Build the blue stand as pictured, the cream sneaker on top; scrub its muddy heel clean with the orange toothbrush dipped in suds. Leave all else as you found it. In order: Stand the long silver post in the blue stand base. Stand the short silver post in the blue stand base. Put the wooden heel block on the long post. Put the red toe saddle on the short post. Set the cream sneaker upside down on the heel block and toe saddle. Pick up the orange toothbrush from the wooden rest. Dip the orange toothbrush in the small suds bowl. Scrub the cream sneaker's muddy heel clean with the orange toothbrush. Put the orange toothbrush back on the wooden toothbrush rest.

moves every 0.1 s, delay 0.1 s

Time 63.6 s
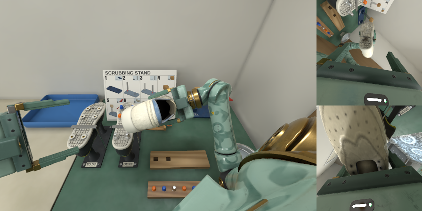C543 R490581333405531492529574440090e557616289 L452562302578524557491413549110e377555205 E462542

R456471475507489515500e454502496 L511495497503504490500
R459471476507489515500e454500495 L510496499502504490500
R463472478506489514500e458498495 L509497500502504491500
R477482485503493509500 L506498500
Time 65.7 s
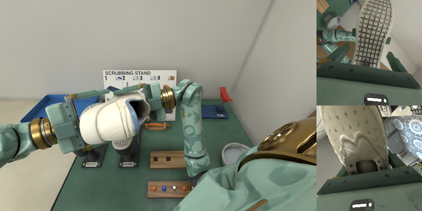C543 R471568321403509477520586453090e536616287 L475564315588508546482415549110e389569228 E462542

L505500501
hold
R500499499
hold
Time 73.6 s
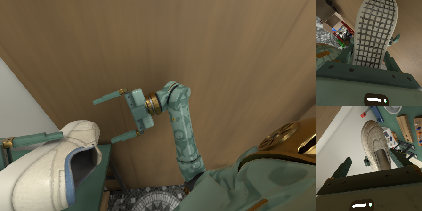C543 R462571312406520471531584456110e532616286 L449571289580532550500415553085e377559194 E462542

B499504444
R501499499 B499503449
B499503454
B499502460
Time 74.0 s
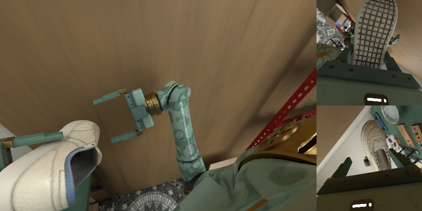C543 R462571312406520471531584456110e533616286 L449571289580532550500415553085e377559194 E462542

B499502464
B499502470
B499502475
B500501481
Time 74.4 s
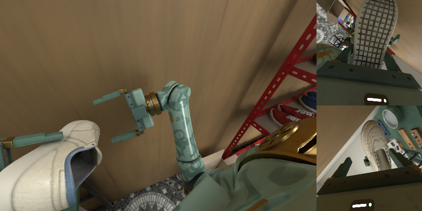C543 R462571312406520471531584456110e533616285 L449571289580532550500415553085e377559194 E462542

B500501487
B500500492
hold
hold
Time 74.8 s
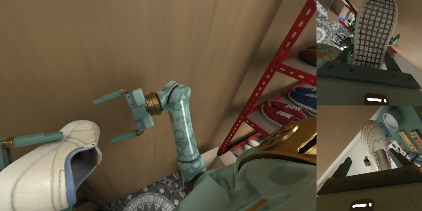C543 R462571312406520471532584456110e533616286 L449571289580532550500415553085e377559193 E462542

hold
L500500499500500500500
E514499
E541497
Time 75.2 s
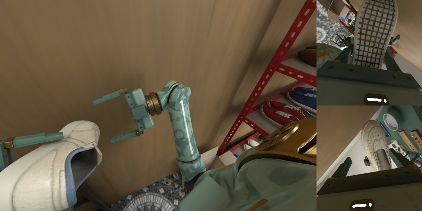C542 R462571312406520471531584456110e533616285 L450571289581533549501416554085e377559195 E463542

L501498500 E575495
E606493
E624491
E625491
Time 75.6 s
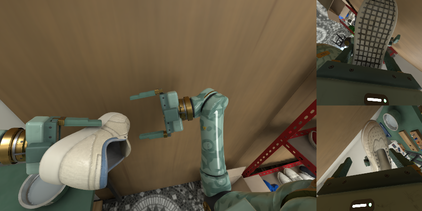C541 R495572321402520508512584447110e551616269 L475572304593533516521416550085e372559243 E485541

E609492
E577495
hold
hold
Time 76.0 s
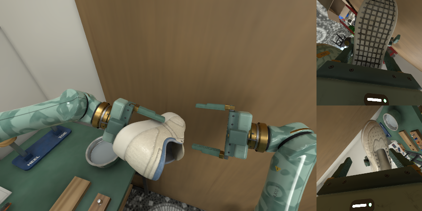C539 R530572316413520544492584447110e562617247 L504572308592533480538416538085e386560290 E507539

hold
hold
hold
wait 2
L493491503507499504500
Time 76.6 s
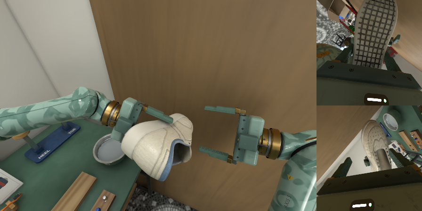C539 R531572315414520546491584447110e562617246 L506572308592533478539416537085e388560293 E508539

L485483507513498508500
L473482511516498510500
L462487514516499510500
L452491518514499510500
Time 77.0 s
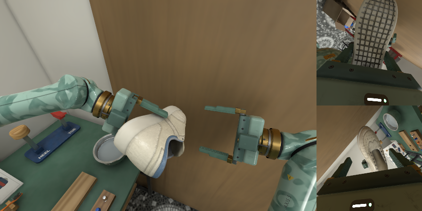C539 R531572315414520546491584447110e562617246 L497567312587547487549416523085e381550289 E508539

L447494520513499510500
L446497520512499509500
L446499520511500508500
L446501520510500508500
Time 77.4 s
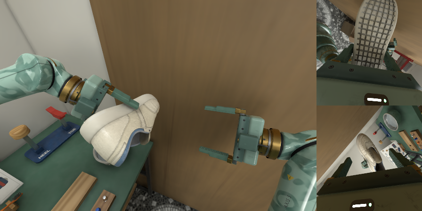C539 R531572315414520546491584447110e562617246 L475565320580561498560421508085e373545277 E508539

L446502520509500508500
L446502519509500508500
L445502519509500508500
L445503519508499507500
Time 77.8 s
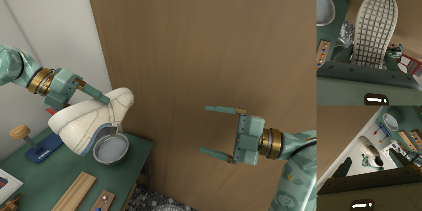C539 R531572315414520546491584447110e562617246 L452566328572569507570428498085e368543267 E508539

L445504519508500507500
L445505518508500508500
L445505518508500508500
L445505518507500507500
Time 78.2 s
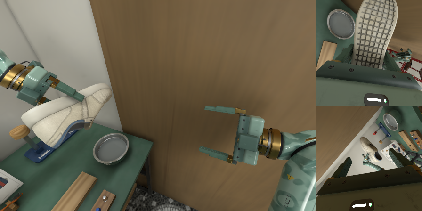C539 R532572315414520546491584447110e562617246 L429569336564576515577437490085e366542261 E508539

L445505518507501507500
L445506518508501508500
L445506518508501508500
L445506518508501508500
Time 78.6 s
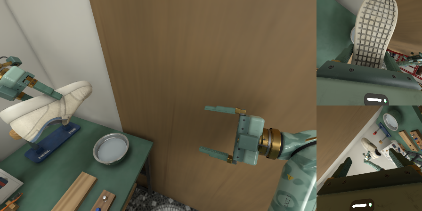C539 R532572315414520546491584447110e562617246 L406571344555580523583447483085e366542260 E508539

L445507518509501509500
L445508517509501509500
L445508517509501510500
L445509517510502510500e503501510
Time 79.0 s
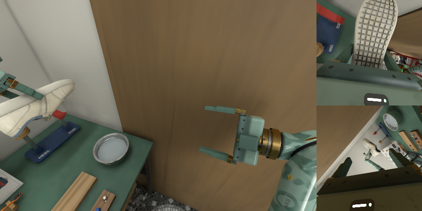C539 R532572315414520546491584447110e562617246 L383575351546583531589461475085e367543263 E508539

L445511517510503511500e505501511
L448513516511503513500e504501510
L453516515512503514500
L465517512513504515500
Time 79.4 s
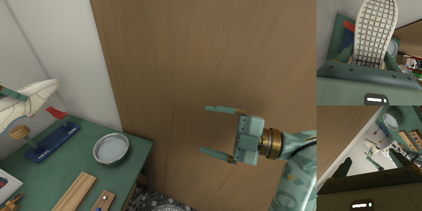C539 R532572315414520546491584447110e563617246 L360580359533584542592481467085e369543268 E508539

L476517507512505514500
L488510502508504509500
L496503500
hold
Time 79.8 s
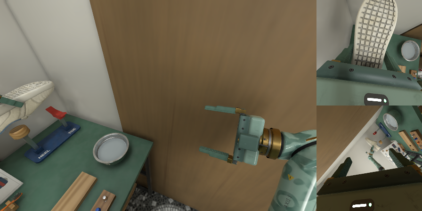C539 R532572315414520546491584447110e563617246 L352586362523582552592499461085e368544266 E508539

hold
hold
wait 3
L501498500
L502498500
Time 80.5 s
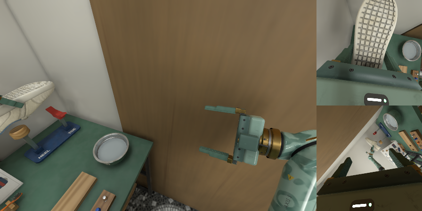C539 R531572315414520546491584447110e563617246 L351587362523582552592500460085e368545266 E508539

L502498499
L501498499501500499500
hold
L500498499501500500500
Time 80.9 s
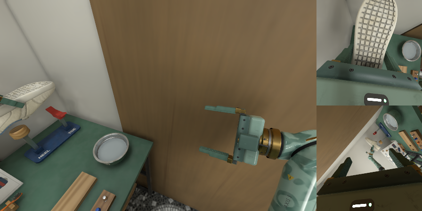C539 R531572315414520546491584447110e563617246 L352587362523582552592499460085e368545266 E508539

L501500499
L502510501
L503522502499501501500
L503529502
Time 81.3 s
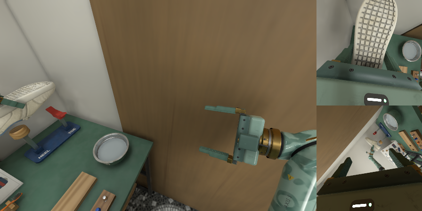C539 R531572315414520546491584447110e563617246 L352590362523582552592500460085e368546267 E508539

L502530501
L501529499500501500500
L500528498
L500521499
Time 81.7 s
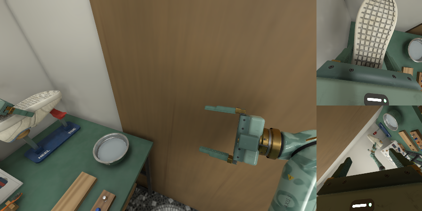C539 R531572315414520546491584447110e563617246 L353604363523583551591500459085e369549268 E508539

L500513499
L500508499
L500507499
L500504499
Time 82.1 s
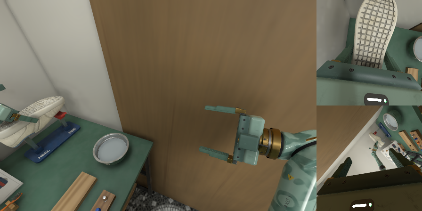C539 R531572315414520546491584447110e563617246 L353611363523583551591500459085e370551269 E508539

hold
hold
hold
L500503500499500501525
hold
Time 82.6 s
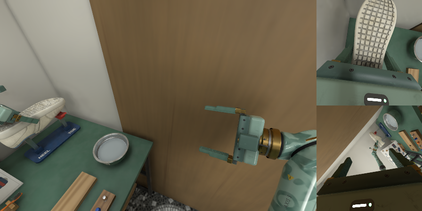C539 R531572315414520546491584447110e562617246 L353611363522583551591500459084e370551270 E508539

hold
hold
hold
L500502499
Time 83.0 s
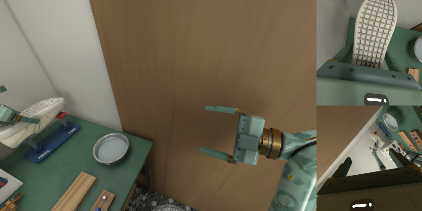C539 R531572315414520546491584447110e563617246 L353611363522583551591501459109e370552270 E508539

hold
hold
hold
hold
L498492496
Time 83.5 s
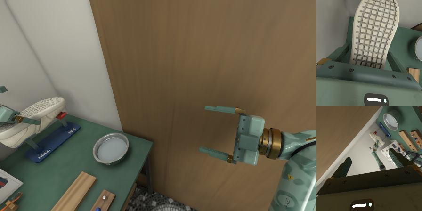C539 R531572315414520546491584447110e563617246 L353612363522583551591501459109e370552270 E508539

L495479488
L493470481
L492467479
L495469481501501501500
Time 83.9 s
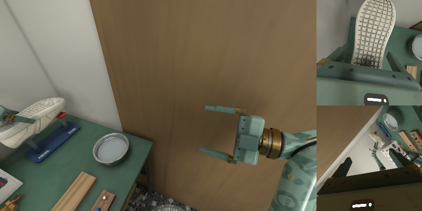C539 R531572315414520546491584447110e563617246 L350603357522583551591501459109e367546262 E508539

L502473482504503504500
L509476480506505506500
L513478477507505506500
L511484481505504504500
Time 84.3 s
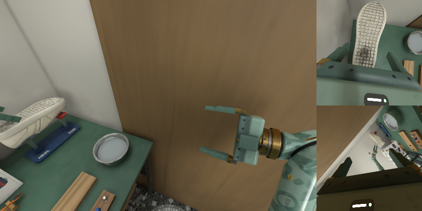C539 R531572315414520546491584447110e563617246 L352591349519581555589510455109e363538247 E508539

L506493491
L502499499500501500500
hold
hold
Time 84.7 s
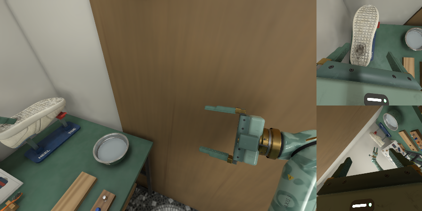C539 R531572315414520546491584447110e563617246 L354589346518580557588513454109e363537244 E508539

L500499499
hold
L499500500
hold
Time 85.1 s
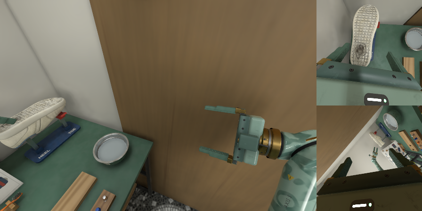C539 R531572315414520546491584447110e563617246 L354589346518580557587513453109e363537244 E508539

hold
L500499499
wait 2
B500500504
B501500511
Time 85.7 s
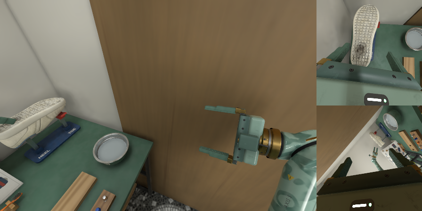C539 R531572315414520546491584447110e562617246 L354589346518580557587513453109e363537244 E508539

B502500519
B503500527
B503501535
B503501542
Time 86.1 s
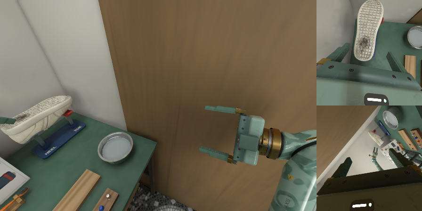C539 R531572315414520546491584447110e562617247 L354589345518580557587513453109e363537242 E508539

B504501549
B505500555
B505500561
B505501566
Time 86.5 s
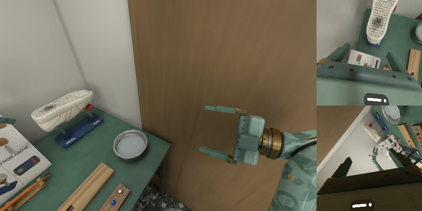C539 R531572315414520546491584447110e563617246 L354589346518580557587513453109e363537244 E508539

B506501572
B507501576
B507501579
B507502582
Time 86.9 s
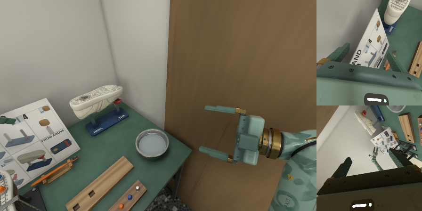C539 R531572315414520546491584447110e562617249 L354589346518580557587513453109e363537240 E508539

B507502584
B507501584
B507501584
B507501585
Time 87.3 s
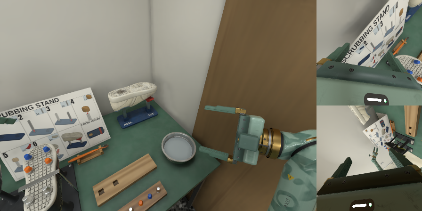C539 R532572315414520546491584447110e562617249 L354589345518580557587513453109e363537240 E508539

B507501584
B507501581
B507501578
B507501575
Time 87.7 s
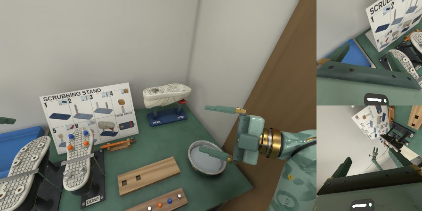C539 R531572315414520546491584447110e562617248 L354589346518580557587513453109e363537241 E508539

B506501571
B506501566
B505501561
B505501554
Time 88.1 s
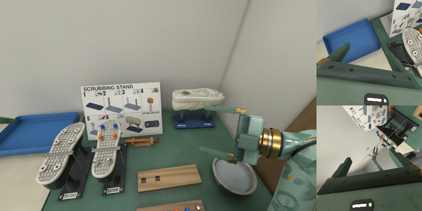C539 R531572315414520546491584447110e562617248 L354589346518580557587513453109e363537241 E508539

B504501547
B503501541
B503500534
B502500526
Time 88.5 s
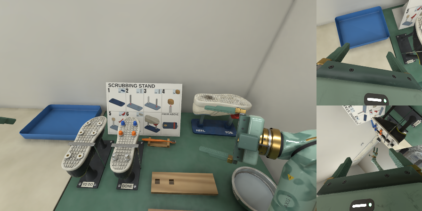C539 R531572315414520546491584447110e562617247 L354589345518580557587513453109e363537243 E508539

B502500518
B501500510
hold
hold
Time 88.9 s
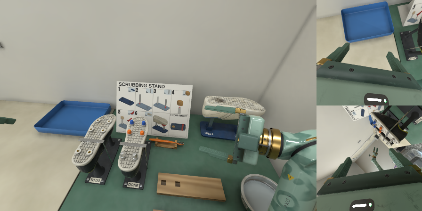C539 R531572315414520546491584447110e563617246 L354589345518580557587513453109e363537244 E508539

hold
hold
hold
R505498500494503495460
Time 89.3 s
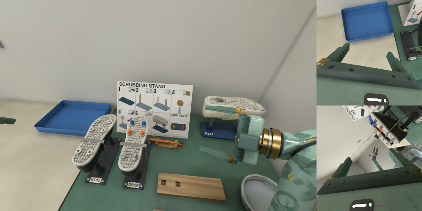C539 R531572315414520546491584447110e563617246 L354589346518580557587513453109e363537244 E508539

R509498500487505491460
R510504504484506489460
R507512510485506489462e531487517
R502521515485506489500e517489516
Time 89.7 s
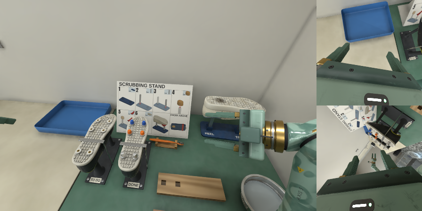C539 R534574317422541546498573431036e578612253 L353588346518580557587513453109e363537244 E508539

R499528520485507488500e509491514
R498536525485507488500e501493513
R496541528485507489500e492495513
R494546530486507489500e485497513
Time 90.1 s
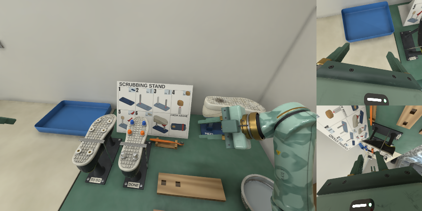C539 R533589328435564542501556417036e579609259 L354589346518580557587513453109e363537244 E508539

R492548531487507489500e480498513
R492548531488507489500e476497514
R492548531488507490500e476495514
R492548530488507490500e478493515
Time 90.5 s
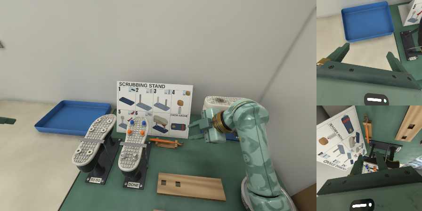C539 R530609341450580534499539408036e570607265 L354589346518580557588513453109e363537244 E508539

R492549529489508490500
R493550527489509490500
R494550524488509490500
R496550519488509490500
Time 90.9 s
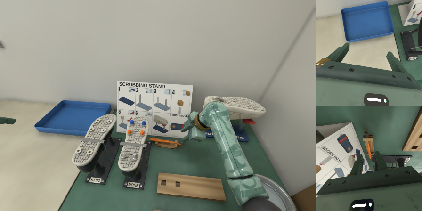C539 R528631353466591523492522403036e562602273 L354589345518580557588513453109e363537244 E508539

R498546513489510491500
R499529506493507494500
hold
hold
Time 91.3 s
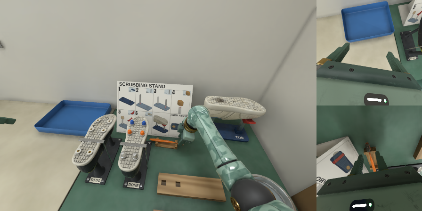C539 R527644357477596515484512402036e558597279 L354589345518580557588513453109e363537244 E508539

hold
hold
hold
hold
R492501501
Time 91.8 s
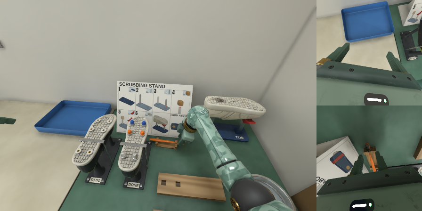C539 R527644357477596516484512402036e558597278 L354589345518580557587513453109e363537244 E508539

R483503503
R479505505
R480506505
R481509504
